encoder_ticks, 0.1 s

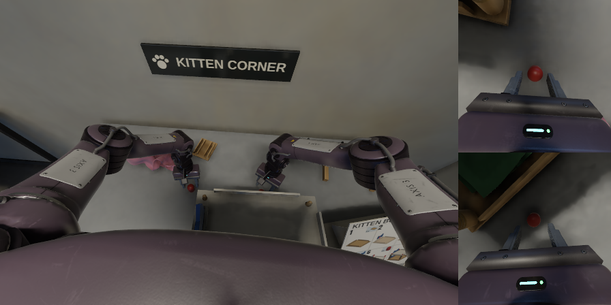R joints 64 14 -119 53 -49 10 -13, 451 -123 66, -18 10 -98, 52 85 -1, 55. L joints 60 19 -121 45 -51 14 -45, 437 223 39, -24 -4 -97, -18 98 0, 52. Torso joints 942. Base. Camera 126 7 878, 52 5 -85, 10 -100 0
2772,2207,689,2652,1485,2159,1900,55,2729,2259,677,2560,1465,2207,1537,52,942,0,0,2048

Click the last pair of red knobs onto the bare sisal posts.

2737,2177,681,2594,1506,2167,1888,55,2711,2241,671,2524,1474,2218,1530,52,942,0,0,2048
